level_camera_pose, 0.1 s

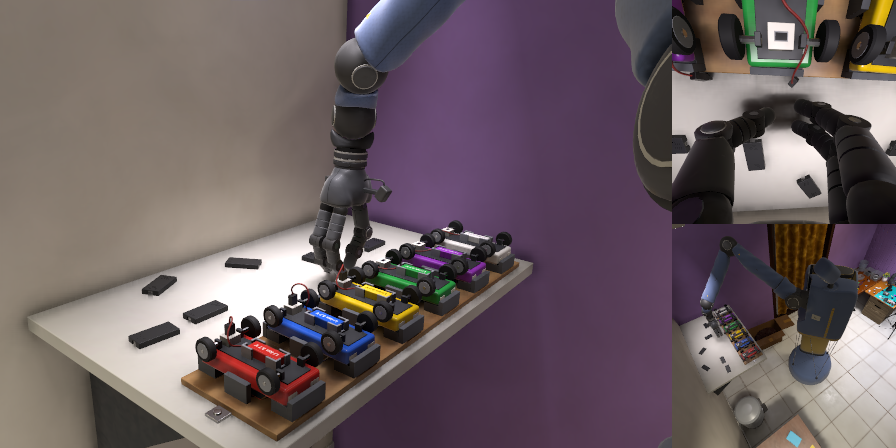R 23 392 988, -4 100 -6, -63 -7 -77, 22, tips 0 -23 176, 15 22 178, -15 21 178. Base. Camera 1231, 1 31 95, 100 -3 0
R506598497496600494437493423022t500500500i500500500m500500500 B500500500

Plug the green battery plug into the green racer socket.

hold
